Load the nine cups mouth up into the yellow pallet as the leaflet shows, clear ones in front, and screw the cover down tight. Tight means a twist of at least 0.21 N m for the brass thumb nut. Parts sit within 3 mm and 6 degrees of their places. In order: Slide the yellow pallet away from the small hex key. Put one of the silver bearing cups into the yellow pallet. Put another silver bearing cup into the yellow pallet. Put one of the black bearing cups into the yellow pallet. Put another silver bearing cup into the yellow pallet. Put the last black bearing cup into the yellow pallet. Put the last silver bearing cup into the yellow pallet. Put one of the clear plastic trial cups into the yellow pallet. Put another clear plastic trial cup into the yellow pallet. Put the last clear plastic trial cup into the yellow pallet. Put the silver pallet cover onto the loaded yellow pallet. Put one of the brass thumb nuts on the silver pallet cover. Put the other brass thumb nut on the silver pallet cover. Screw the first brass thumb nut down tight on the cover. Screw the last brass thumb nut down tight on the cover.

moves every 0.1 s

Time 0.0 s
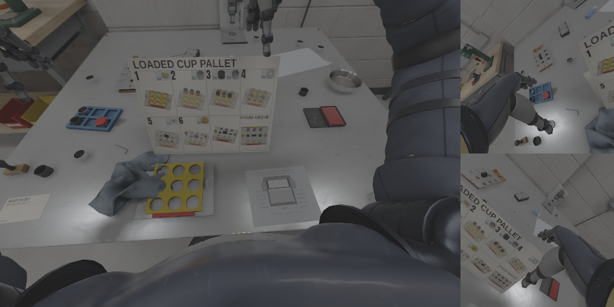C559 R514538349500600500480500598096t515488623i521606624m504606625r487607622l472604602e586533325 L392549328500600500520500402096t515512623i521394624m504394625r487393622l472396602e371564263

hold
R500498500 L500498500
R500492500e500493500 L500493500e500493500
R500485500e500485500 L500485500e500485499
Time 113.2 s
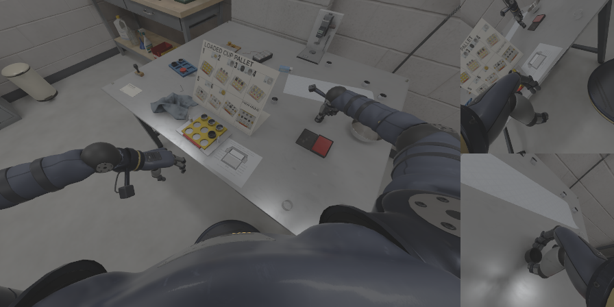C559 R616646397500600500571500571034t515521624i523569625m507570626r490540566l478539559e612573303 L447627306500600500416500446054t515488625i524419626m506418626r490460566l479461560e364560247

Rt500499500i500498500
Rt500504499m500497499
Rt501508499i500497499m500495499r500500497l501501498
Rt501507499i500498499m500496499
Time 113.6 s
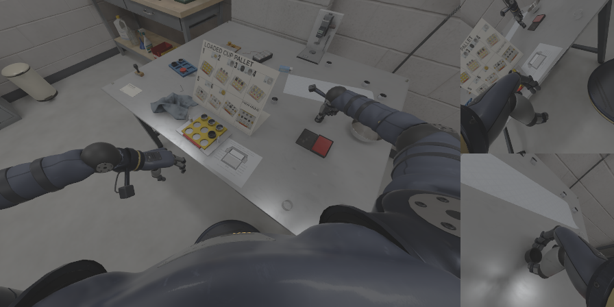C559 R616646397500600500571500571033t515521624i524569625m506570625r490540565l479539559e612573303 L447627306500600500416500446054t515488625i524419626m506418626r490460566l479461560e364560247

Rt501507499i500497499r500500497l501500497
Rt500507499m500496499r500500497l500500498
Rt500508499i499496500l500500498
Rm500495499r500500497l500500498
R500499500t501509499i499496499r500500497l500501498
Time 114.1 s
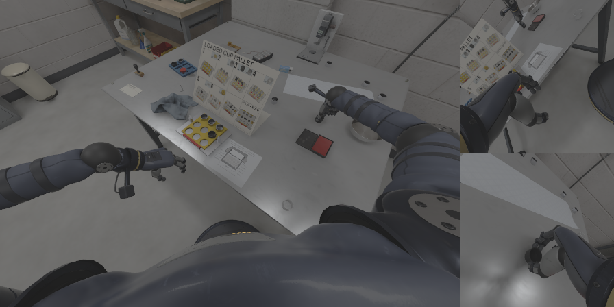C559 R616646397500600500571500571032t515522624i523568626m506569625r491540560l479540555e612573303 L447627306500600500416500446054t515488625i524419626m506418626r490460566l479461560e364560247

R500493500l500501498
R499484500t501510498r500501498l500501498
R497470499i500496499r499501498l500501498
R492461497500499500500l500501498
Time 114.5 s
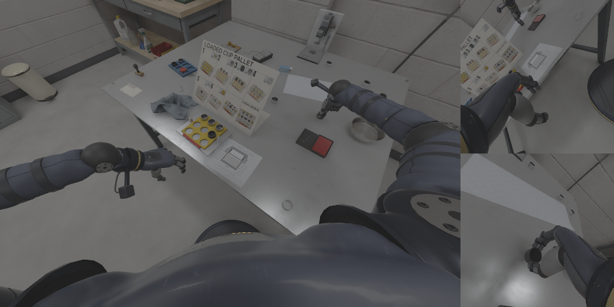C559 R615637396500600500571500571032t515522624i524568625m506569626r490541557l478541552e614570302 L447627306500600500416500446054t515488625i524419626m506418626r490460566l479461560e364560247

R479462491500496499500t500511498i499495499m500494498r500501499
R464470484500494500500i499494499
R455478480500493500500r500501499
R453485479500492500500r499501499
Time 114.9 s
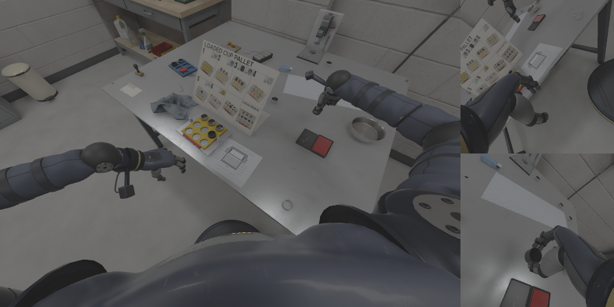C559 R600625389501600501564499577032t515522624i524568625m506569625r490542556l478542551e619566298 L447627306500600500416500446054t515488625i524419626m506418626r490460566l479461560e364560247

R451490478499492500500e502495499
R450492478499492501500
R450493478499491501500
R450494478499491500500
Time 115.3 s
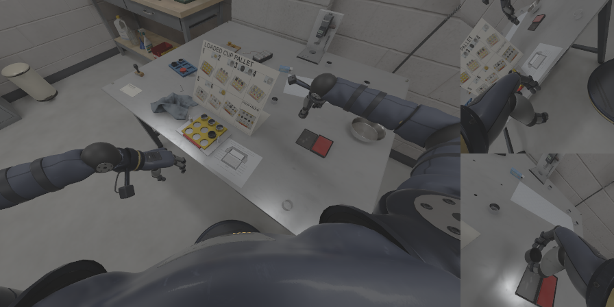C559 R579622380500600500554499584032t515522624i524568625m506569625r490542556l478542551e619565298 L447627306500600500416500446054t515488625i524419626m506418626r490460566l479461560e364560247

R450494478500492500500
R449494478500492500500
R449494479499492500500e488504514
R449494480499492501500
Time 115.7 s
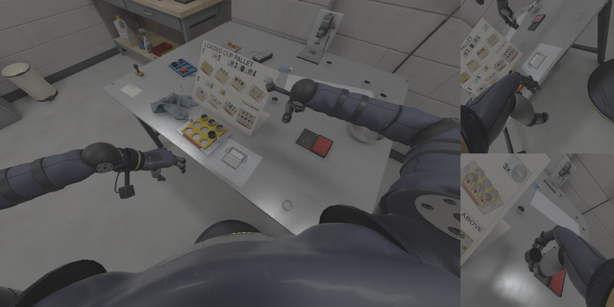C559 R557619370501600500543499590032t515522624i524568625m506569625r490542556l478542551e615567302 L447627306500600500416500446054t515488625i524419626m506418626r490460566l479461560e364561247

R449494482500491500500
R449495483500491500500
R448496485499492500500
R447497488499492500500e469508524
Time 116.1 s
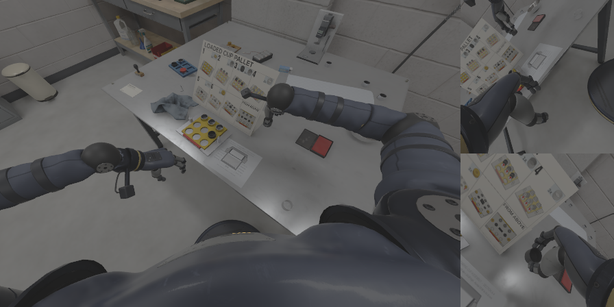C559 R538618364500600500533500594032t515522624i524568625m506569625r490542556l478542551e605572310 L447627306500600500416500446054t515488625i524419626m506418626r490460566l479461560e364561247

R446498491500491500500e465507524
R446499494500491500500e462508523
R446501498500492501500t502511498i499495499r500501500e459508521
R446502502500492501500e457506519
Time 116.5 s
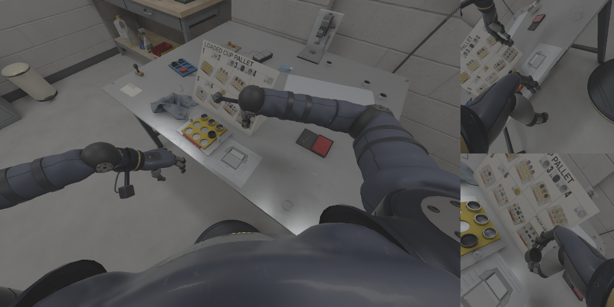C559 R515617361500600500521500598032t515522624i524568625m506569625r490542556l478542551e589575320 L447627306500600500416500446054t515488625i524419626m506418626r490460566l479461560e364560247

R446504507500492500500e456505517
R447505511500492500500e455504514
R449506516500492500500e456502511
R451508519500493501500e456501509
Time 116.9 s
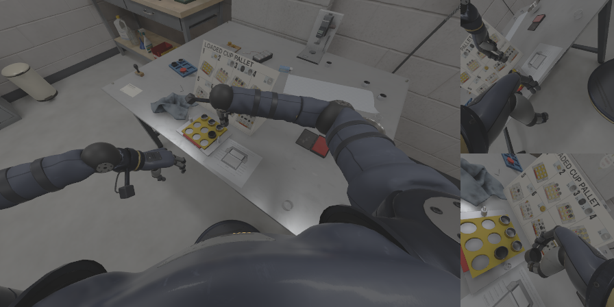C559 R489620367501600500508500600032t516522624i523568625m506569625r490543556l478542551e569576326 L447627306500600500416500446054t515488625i524419626m506418626r490460566l479461560e364560247

R452510522500493501500e456501506
R452511524501493501500e455500504
R453513525501493501500e454499501
R455516524501494500500
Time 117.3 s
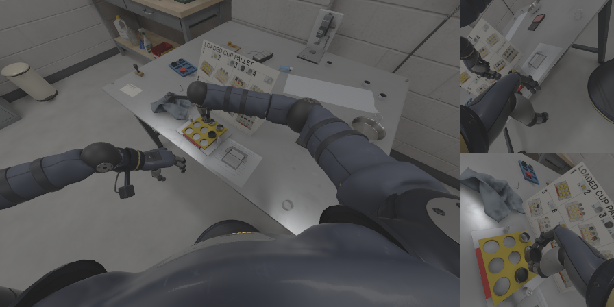C559 R469625376500600499498501600032t516522624i523568625m506569625r490543556l478542551e550576328 L447627306500600500416500446054t515488625i524419626m506418626r490460566l479461560e364561247

R459518521501495500500
R465521518501495501500t500511498
R478520512
R491517506501498501500
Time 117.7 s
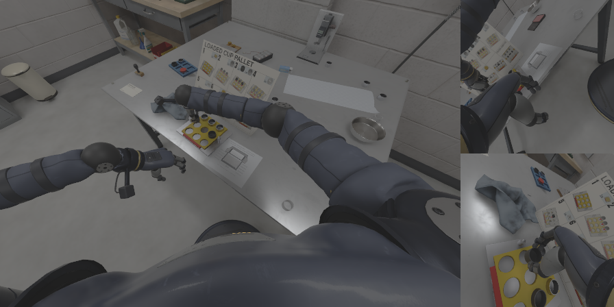C559 R456634383500600500492501600032t515522624i523568625m506569625r490543556l478542551e532577324 L447627306500600500416500446054t515488625i524419626m506418626r490460566l479461560e365560247

R498510503
hold
hold
hold
R501504500500501502500
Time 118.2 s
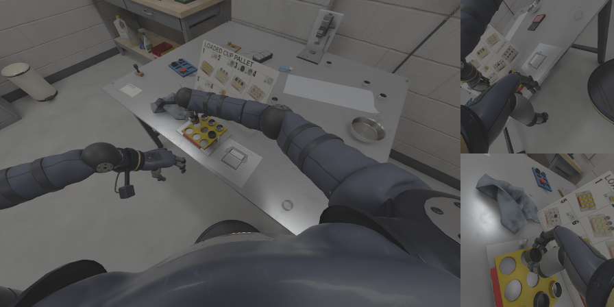C559 R456635383500600500491500600032t515522624i523568625m506569625r490543556l478542551e531578324 L447627306500600500416500446054t515488625i524419626m506418626r490460566l479461560e364560247

R502508501500501504500
R502510501500500505500
R502510501499500506500
R502509500499500505500
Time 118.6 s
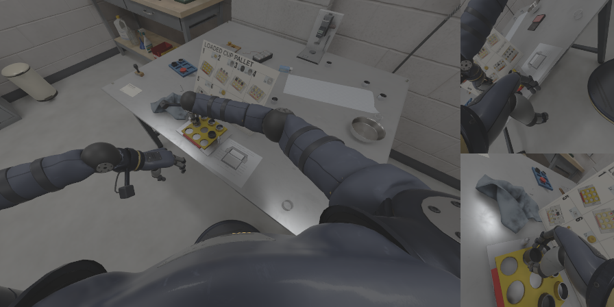C559 R456639383494600500492500600032t515522624i523568625m506569625r490543556l478542551e534581323 L447627306500600500416500446054t515488625i524419626m506418626r490460566l479461560e364560247

R501507500
R502504500
R504501500
R503501500501500498500
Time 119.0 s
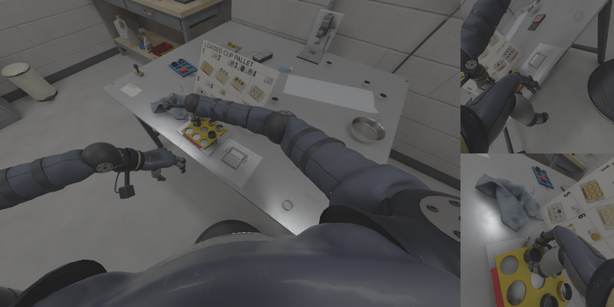C559 R457641384491600499492500600032t515522624i523568625m506569625r490543556l478542551e535583323 L447627306500600500416500446054t515488625i524419626m506418626r490460566l479461560e364560247

R500503500501500496500
R498504500500500494500e488493500
R497504500500500494500e486490501
R497503500500500495500t499511498e489491499
